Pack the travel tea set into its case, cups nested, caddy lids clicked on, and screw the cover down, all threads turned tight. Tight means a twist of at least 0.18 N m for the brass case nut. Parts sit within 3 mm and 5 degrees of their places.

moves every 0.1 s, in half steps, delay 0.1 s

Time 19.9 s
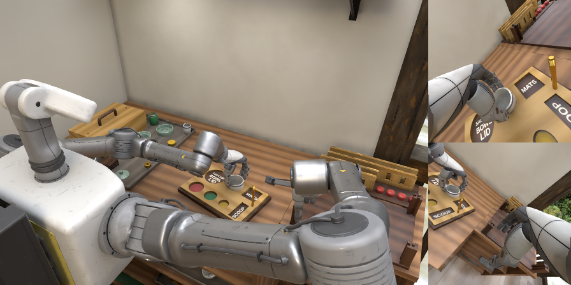C536 R557676415500600500542500591070t512508634i525594636m506594635r489594631e537593312 L516706481502600502425502434052t513485634i526417635m507416635r489453560e415674495

L499512499
L499512499
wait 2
L499504499t501491499i499505499m500504499
L497500497t500499500i500500501m500501500
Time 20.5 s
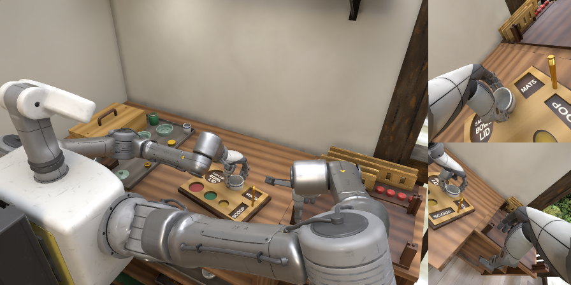C536 R557676415500600500542500591070t512508634i525594636m506594635r489594631e537593312 L516707481502600502425503434052t513485634i526417635m507416635r489453560e415674495

L497500497t500501500i500499500m500499500
Li500499500
L497498497t500501500m500499500
L499494499i500499500m500499500
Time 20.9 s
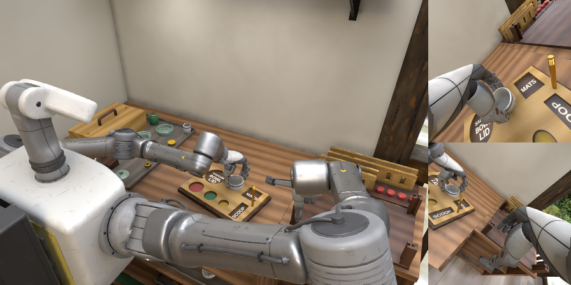C536 R557676415500600500542500591070t512508634i525594636m506594635r489594631e537593312 L517707481502600501425502434056t512487634i526415635m507414635r489453560e415674495

L499484499t499504500i500495500m500495500
L497470500t499508500i500490500m500491500r500502505
L497446500t498510500i500488500m500489500e510468510
L494426503500502500500t498510500i500489500m500489500r500501506e512456514
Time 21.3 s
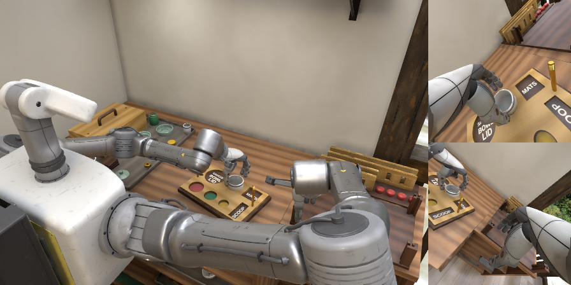C536 R557676415500600500542500591070t512508634i525594636m506594635r489594631e537593312 L517703481502600501425502434069t512493634i526408636m507407635r489454563e415673495

L483412517t498509500i500489500m500489500r500501506e502450521
L470410535500502500500t499507500i500492500m500492500r500501505
L452428559500502500500r500501504
L438456576500504500500t500501500r500501502
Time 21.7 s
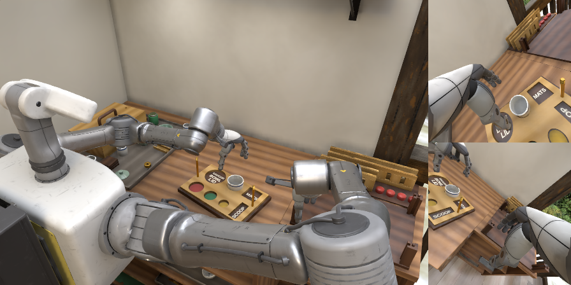C536 R557676415500600500542500591070t512508634i525594636m506594635r489594631e537593312 L513685486502600501424503435093t510504634i526394636m507395635r489456570e414663500

L431484586500504500500
L430502588500506500500
L429510589
L430512588499504501500e413498528
